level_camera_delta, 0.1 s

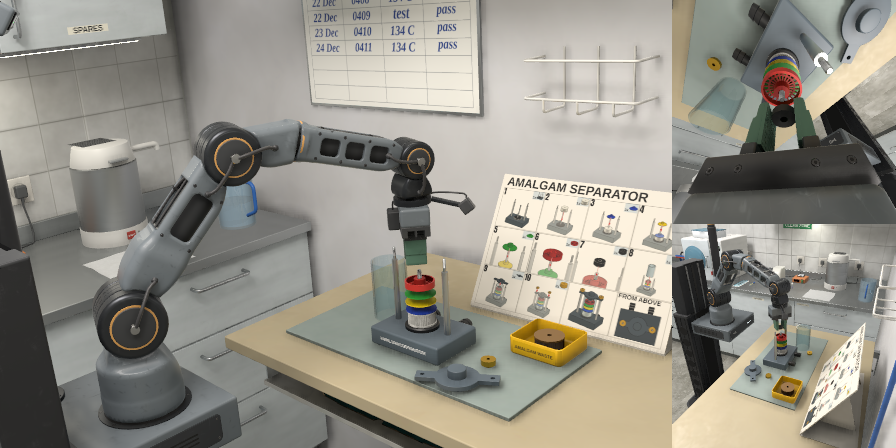R 108 494 1370, 0 100 0, 0 0 -100, 26. Base. Camera 690, -3 29 96, 100 9 0

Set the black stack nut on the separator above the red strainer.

R506502503500480500491 B500500500
